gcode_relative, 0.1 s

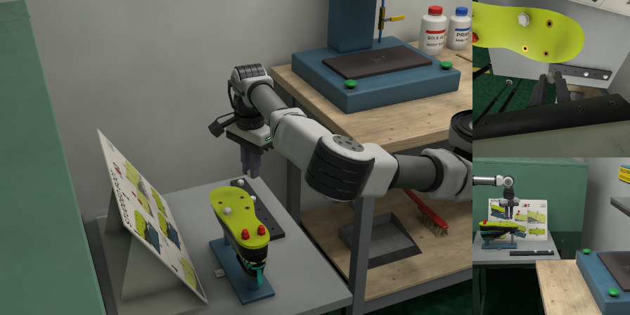R 707 76 1004, 1 0 -100, 96 -28 1, 15. Base. Camera 125 1052 1717, 46 -72 -51, -85 -52 -3

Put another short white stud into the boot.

G91 G1 X-5.0 Y13.1 Z-1.5 A-0.3 B0.0 C8.5 S0.5
